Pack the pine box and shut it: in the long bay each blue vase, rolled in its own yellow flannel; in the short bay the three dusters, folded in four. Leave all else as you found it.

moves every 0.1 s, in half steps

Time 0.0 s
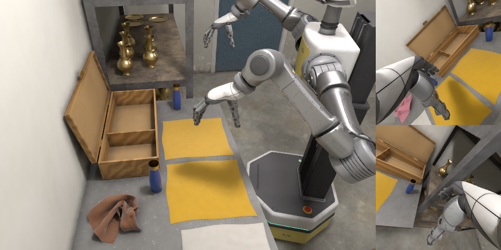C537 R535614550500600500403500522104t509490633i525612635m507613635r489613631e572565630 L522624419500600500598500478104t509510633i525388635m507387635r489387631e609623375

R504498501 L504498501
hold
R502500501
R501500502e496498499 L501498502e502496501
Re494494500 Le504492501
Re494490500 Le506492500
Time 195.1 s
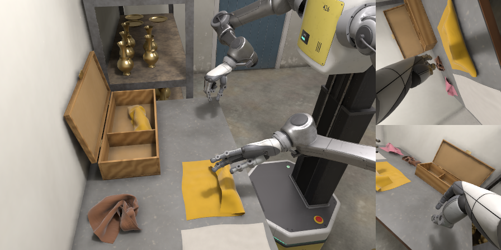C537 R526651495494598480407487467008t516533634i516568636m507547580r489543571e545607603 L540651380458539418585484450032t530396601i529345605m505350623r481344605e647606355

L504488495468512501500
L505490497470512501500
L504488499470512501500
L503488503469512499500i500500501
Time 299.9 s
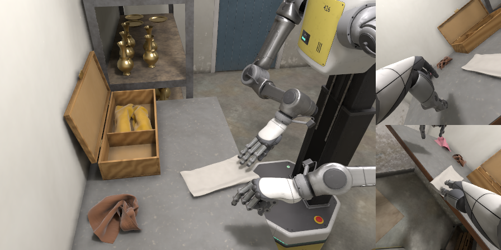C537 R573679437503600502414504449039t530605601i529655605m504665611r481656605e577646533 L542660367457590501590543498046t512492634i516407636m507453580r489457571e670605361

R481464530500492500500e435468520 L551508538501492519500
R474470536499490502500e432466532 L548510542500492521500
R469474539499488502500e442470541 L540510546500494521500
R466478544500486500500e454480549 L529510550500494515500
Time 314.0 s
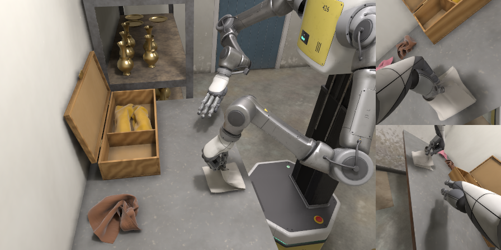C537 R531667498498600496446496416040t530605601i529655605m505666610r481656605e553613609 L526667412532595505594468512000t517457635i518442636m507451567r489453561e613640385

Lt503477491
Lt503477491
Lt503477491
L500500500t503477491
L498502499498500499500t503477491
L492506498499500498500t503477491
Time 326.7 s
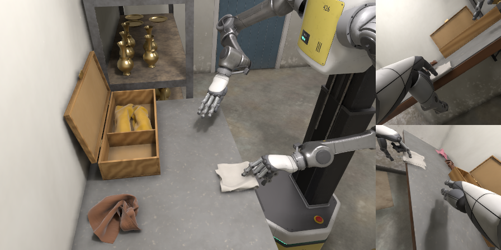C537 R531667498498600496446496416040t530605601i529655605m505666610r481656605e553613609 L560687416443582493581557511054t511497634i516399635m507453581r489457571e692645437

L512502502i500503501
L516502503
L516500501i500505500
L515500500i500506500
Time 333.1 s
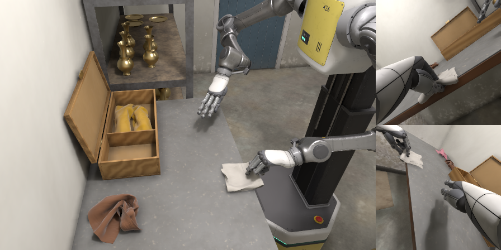C537 R531667498498600496446496416040t530605601i529655605m505666610r481656605e553613609 L556681416444582493582557511000t518455635i517437636m507453580r489457571e690646433

Lt502477490i504524491m500500496r500500497
Lt502477490m500500496r500500497
Lt503477490i503524490r500500497
Lt503477490i497522490m500500497r500500497
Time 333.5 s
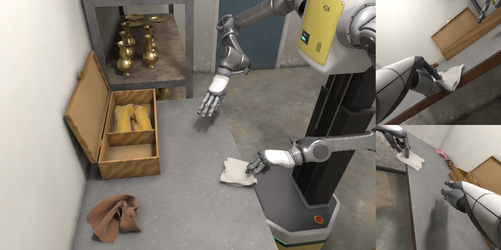C537 R531667498498600496446496416040t530605601i529655605m505666610r481656605e553613609 L556681416444582493582557511000t518454635i524440636m507453575r489456567e690646433

Lt502478490m500500497r500500497
Lt503477490m500500497r500499497
Lt502477490m500500497r500499497
Lt502476490m500500497r500499497
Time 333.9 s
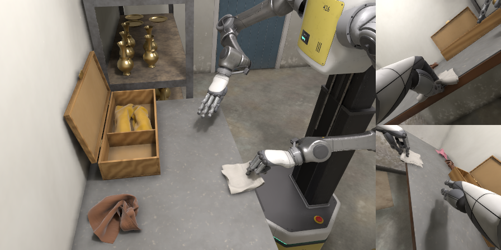C537 R531667498498600496446496416040t530605601i529655605m505666610r481656605e553613609 L556681416444582493582557511000t518455635i517439636m507453572r489456563e690646433

Lt502476490m500500497
L502496499t502476490m500499497r500499498
L502492499t502476490
L498482499t502476490r500498499
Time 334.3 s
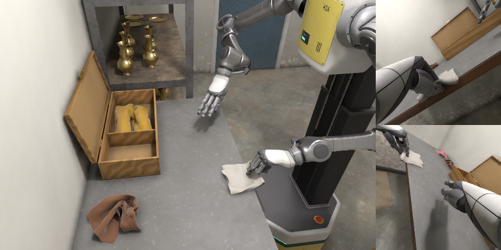C537 R531667498498600496446496416040t530605601i529655605m505666610r481656605e553613609 L556681416444582493582557511000t518455635i517439636m507452568r489455561e690645432

L496468499t502477490m500499499
L492456498t502477490
L488446498500498500500t502477490
L481442501t502477490
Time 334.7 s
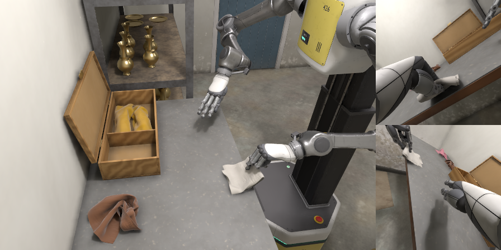C537 R531667498498600496446496416040t530605601i529655605m505666610r481656605e553613609 L554672415444582493582557511000t518455635i517439636m507451568r489453560e689645427

L477442501499498502500t503477490
L472442502499498502500t503477490
L470444503500496500500t503477490
L467446507t503477490e451516468
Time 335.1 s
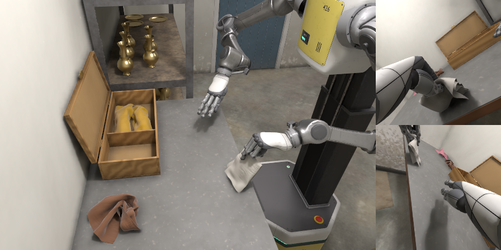C537 R531667498498600496446496416040t530605601i529655605m505666610r481656605e553613609 L548660416444582492581557513000t518455635i517439636m507451568r489453560e682648421

L467450507498498499500t503477490
L464452508t503477490
L464454510499498502500t503477490
L461456511t503477490
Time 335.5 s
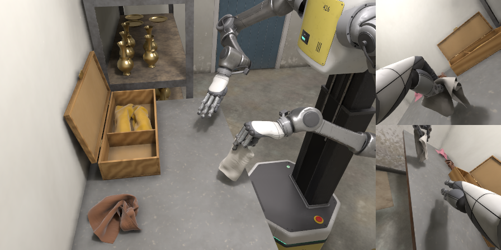C537 R531667498498600496446496416040t530605601i529655605m505666610r481656605e553613609 L540650417444582490581557513000t518455635i517439636m507451568r489453560e670651415

L459458513500498500500t503477490
L456458514500498500500t503477490
L454458513t503477490
L452460515500498500500t503477490
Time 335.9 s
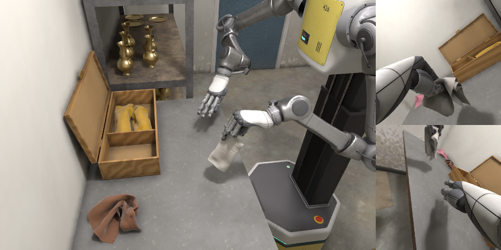C537 R531667498498600496446496416040t530605601i529655605m505666610r481656605e553613609 L530642420444582490581557514000t518455635i518439636m507451568r489453560e654655413

L451462517t503477490
L451466517t503477490
L449468516500498500500t503477490
L449470516t503477490e420500503
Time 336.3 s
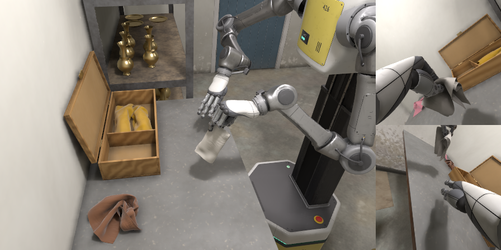C537 R531667498498600496446496416040t530605601i529655605m505666610r481656605e553613609 L519634423445583489581556516000t518455635i518439636m507451568r489453560e636657414

L449472516t503477490e424498502
L450476514499498502500t503477490e429496506
L448478513t503477490
L448480513t503477490
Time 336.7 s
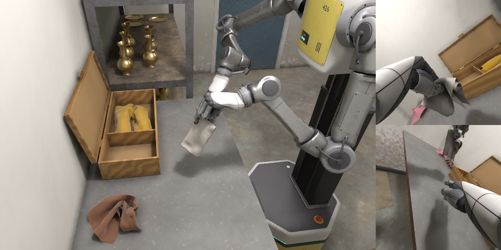C537 R531667498498600496446496416040t530605601i529655605m505666610r481656605e553613609 L507629426444582488581557516000t518455635i518439636m507451568r489453560e621656415

L447482515t503477490
L447482515t503477490
L445484515500498500500t503477490
L445486515t503477490
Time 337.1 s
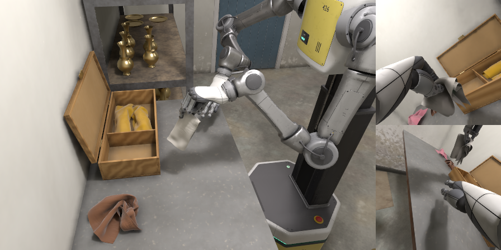C537 R531667498498600496446496416040t530605601i529655605m505666610r481656605e553613609 L495626429445582488581557517000t518455635i518439636m507451568r489453560e608654418

L450490514t503477490
L461492511t503477490
L475494507t503477490
L488496505t503477490
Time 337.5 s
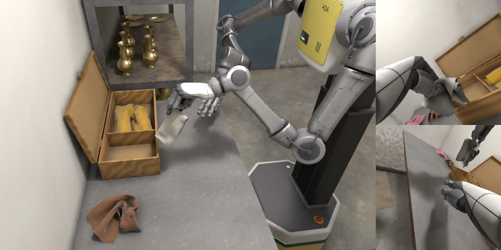C537 R531667498498600496446496416040t530605601i529655605m505666610r481656605e553613609 L485625432445583488581556517000t518455635i518439636m507451568r489453560e599651420

L498496501t503477490
Lt503477490
Lt503477490
Lt503477490
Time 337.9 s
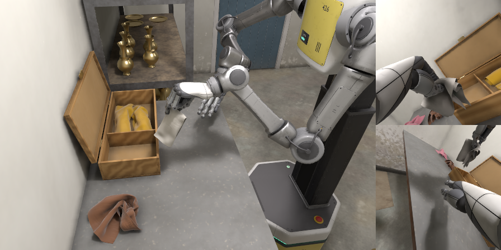C537 R531667498498600496446496416040t530605601i529655605m505666610r481656605e553613609 L485625432445582488581557517000t518455635i518439636m507451568r489453560e599651420

Lt503477490
Lt503477490
Lt503477490
Lt503477490
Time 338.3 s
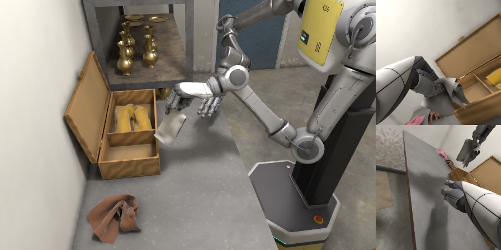C537 R531667498498600496446496416040t530605601i529655605m505666610r481656605e553613609 L485625432445582488581557517000t518455635i518439636m507451568r489453560e599651420

Lt503477490
Lt503477490
L498498501t503477490
L491498502499500502500t503477490
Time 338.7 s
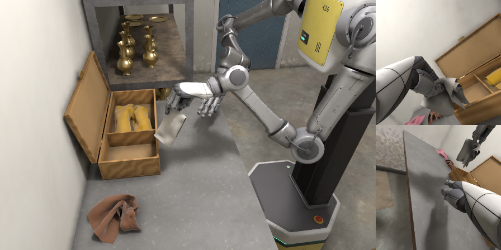C537 R531667498498600496446496416040t530605601i529655605m505666610r481656605e553613609 L485625432445582488581557517000t518455635i518439636m507451568r489453560e598651420

L480500504501500504500t503477490
L469500507501502504500t503477490
L460502509498504506500t503477490e476488495
L454502507498506506500t503477490
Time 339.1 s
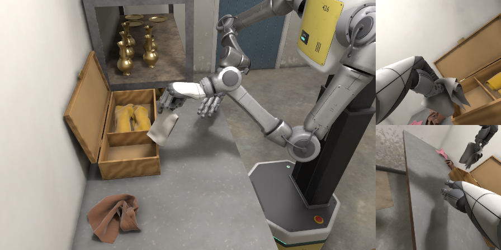C537 R531667498498600496446496416040t530605601i529655605m505666610r481656605e553613609 L478625433442581488579559516000t518455635i518439636m507451568r489453560e595650421

L452502506500506508500t503477490
L454504507500504508500t503477490
L456504508500504508500t503477490
L456506506500506508500t503477490
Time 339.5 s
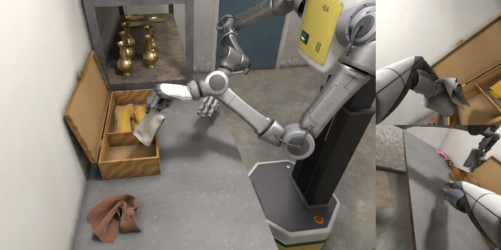C537 R531667498498600496446496416040t530605601i529655605m505666610r481656605e553613609 L467626435438578490577563513000t518455635i518439636m507451568r489453560e590647422

L457506504500506508500t503477490
L458508502500506508500t503477490
L458512502500504508500t503477490e479486494
L458518500500504508500t503477490e480484483
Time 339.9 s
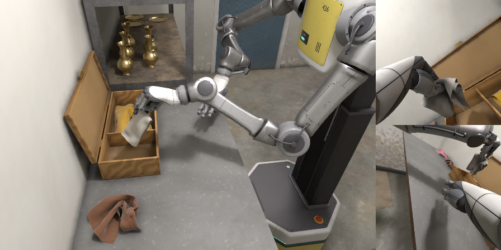C537 R531667498498600496446496416040t530605601i529655605m505666610r481656605e553613609 L458628436434575492574567509000t518455635i518439636m507451568r489453560e586645422

L459528498500506508500t503477490e482486490
L459532496500506508500t503477490e483492509
L462536495500504508500t503477490e485494514
L468538495500504508500t503477490e486494511
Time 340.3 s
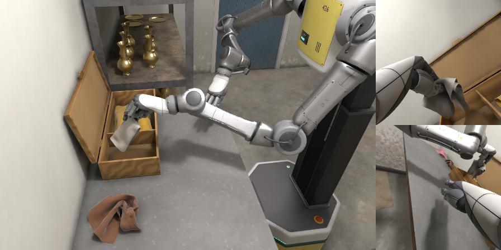C537 R531667498498600496446496416040t530605601i529655605m505666610r481656605e553613609 L447635435429570494570571506000t518455635i518439636m507451568r489453560e582643422

L476540497500504508500t503477490e491496516
L484542497500504506500t503477490e495502532
L490544497t503477490
L492548500t503477490
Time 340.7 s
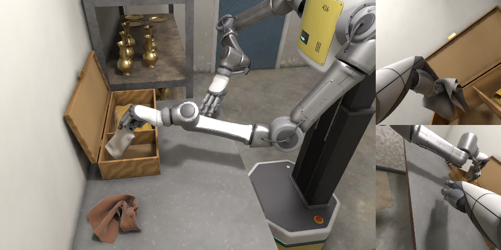C537 R531667498498600496446496416040t530605601i529655605m505666610r481656605e553613609 L443644435426568495568574504000t518455635i518439636m507451568r489453560e582643427

L494548500500500500500t503477490
L500548500501500498500t503477490
L506542500500500494500t503477490
L513536500499500489500t503477490
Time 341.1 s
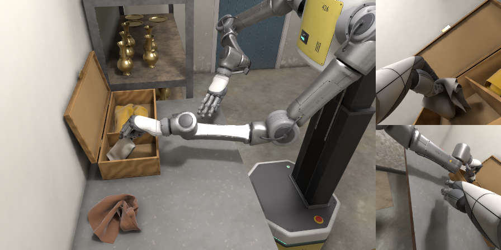C537 R531667498498600496446496416040t530605601i529655605m505666610r481656605e553613609 L441655435427569496568573504000t518455635i518439636m507451568r489453560e582644435

L515524498501500490500t503477490
L513514498500500492500t503477490
L508506500t503477490
L504502499501500498500t503477490
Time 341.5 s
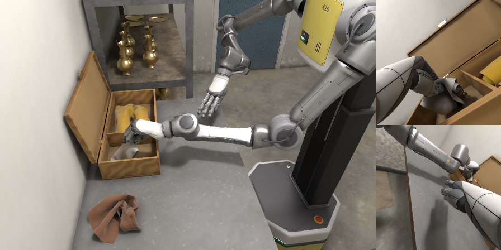C537 R531667498498600496446496416040t530605601i529655605m505666610r481656605e553613609 L444660435432573496573568504000t518455635i518439636m507451568r489453560e583645430

Lt503477490
Lt503477490
Lt503477490
L502496501t503477490
Lt503477490
L502494501t503477490
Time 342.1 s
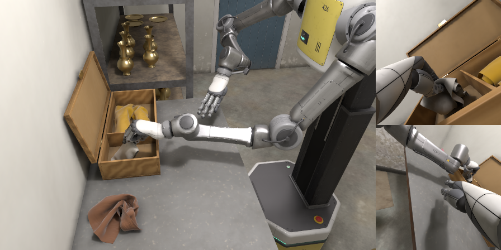C537 R531667498498600496446496416040t530605601i529655605m505666610r481656605e553613609 L444660435432573496573568504000t518455635i518439636m507451568r489453560e583645430

Lt503477490
Lt503477490
Lt503477490
Lt503477490
L504498499t503477490
L508498500499500496500t503477490
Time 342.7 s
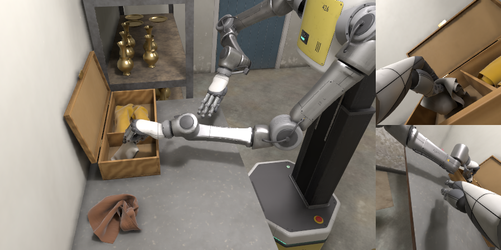C537 R531667498498600496446496416040t530605601i529655605m505666610r481656605e553613609 L444660435433574496574568504000t518455635i518439636m507451568r489453560e583645430

L512498502501498490500t503477490
L518500501501498482500t503477490
L522504503501498475500t503477490
L525510501502498471500t503477490e485478447
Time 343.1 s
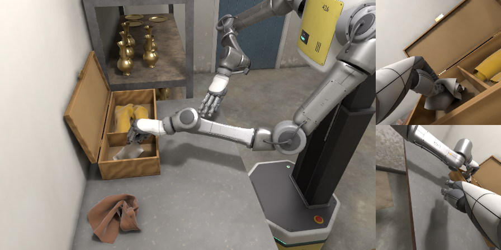C537 R531667498498600496446496416040t530605601i529655605m505666610r481656605e553613609 L447661435442581496581558506000t518455635i518439636m507451568r489453560e583643421

L522512503504498468500t503477490
L520514504502498465500t503477490
L515514505502498465500t503477490
L511510503502498473500t503477490
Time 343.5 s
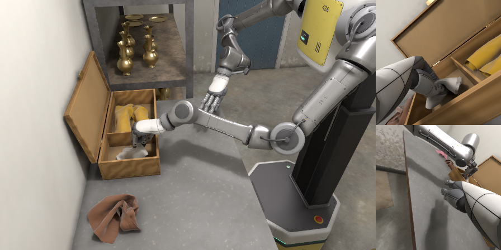C537 R531667498498600496446496416040t530605601i529655605m505666610r481656605e553613609 L452665436463593497592537508000t518455635i518440636m507451568r489453560e578638414

L508506502501500484500t503476490
Lt503476490
L502498499501500498500t503476490
Lt503476490
Lt503476490
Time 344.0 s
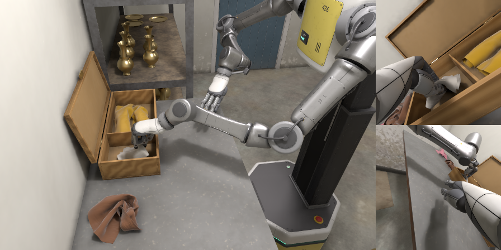C537 R531667498498600496446496416040t530605601i529655605m505666610r481656605e553613609 L453666436470595497595530509000t518455635i518440636m507451568r489453560e576636413

Lt503476490
Lt503476490
L502500499t503476490
L501500498t503476490
Lt503476490
Lt503476490
Lt503476490
Lt503476490
L502500501t503476490
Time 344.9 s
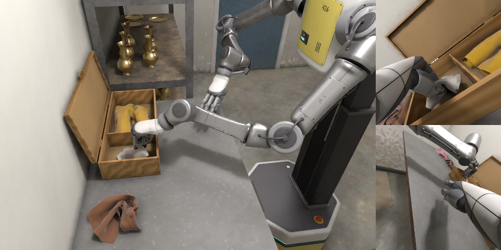C537 R531667498498600496446496416040t530605601i529655605m505666610r481656605e553613609 L453667436470595497595530509000t518455635i518440636m507451568r489453560e576636414

L502504501t503476490
L500512500501498498500t503476490
L498518499t503476490
L496522499501498498500t503476490
